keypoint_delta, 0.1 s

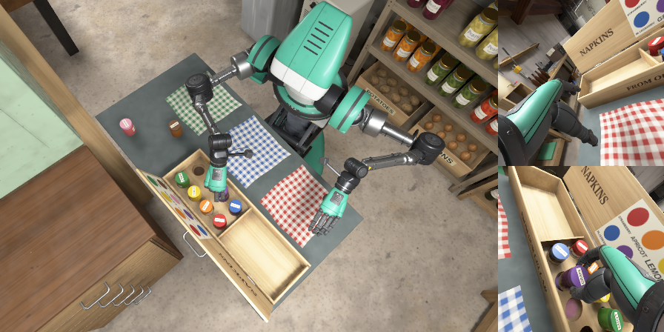R -49 1161 365, 0 100 -1, -12 -1 -99, 41, tips 15 17 124, 24 73 126, 6 73 125, -10 43 56, -22 42 51. L 297 1109 253, -19 94 -29, 49 35 80, 96, tips 15 12 123, 21 -106 124, 4 -106 125, -13 -107 122, -28 -104 102. Base. Camera 1264, 4 93 37, 100 -5 0

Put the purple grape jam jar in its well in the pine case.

R502502499498501485502501514t501522496i499489498m499488497r500500500l501499501 L500500500 B500500500
